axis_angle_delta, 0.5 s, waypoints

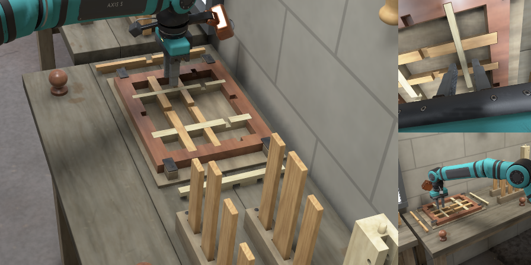R 1009 50 770, 0 0 -100, 36 93 0, 28. Camera 139 -931 1662, 55 55 -63, 74 -67 5

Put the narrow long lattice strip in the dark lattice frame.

position: 0.7 11.7 6.2; rotation: -0.29 0.11 0.95 0.5; gripper: 3.4
